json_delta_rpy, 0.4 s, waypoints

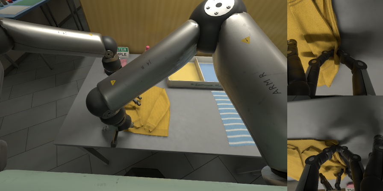R 359 110 20, 23 1 -97, 1 100 1, 0, tips 0 -5 144, 23 92 138, 0 5 148, -23 91 138. L 498 137 21, -17 -9 -98, -2 100 -9, 0, tips 0 12 146, 23 -91 139, 0 -6 148, -23 -93 137. Base. Head 3 52. Camera 129 5 559, 61 3 -79, 5 -100 0

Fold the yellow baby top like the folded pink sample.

{"right": {"position": {"x": -5.7, "y": 2.7, "z": 5.9}, "thumb": {"thumb_x": 0.0, "thumb_y": 18.1, "thumb_z": -10.0}, "index": {"index_x": 0.0, "index_y": -8.2, "index_z": 4.7}, "middle": {"middle_x": 0.0, "middle_y": -32.9, "middle_z": -21.9}, "ring": {"ring_x": 0.0, "ring_y": -9.3, "ring_z": 5.3}}, "left": {"position": {"x": 0.4, "y": -0.8, "z": 6.6}, "rotation": {"roll": 1.4, "pitch": 0.2, "yaw": -0.4}, "thumb": {"thumb_x": 0.0, "thumb_y": -23.0, "thumb_z": -12.0}, "index": {"index_x": 0.0, "index_y": 10.9, "index_z": 6.1}, "middle": {"middle_x": 0.0, "middle_y": 33.0, "middle_z": -21.0}, "ring": {"ring_x": 0.0, "ring_y": 11.6, "ring_z": 6.5}}}
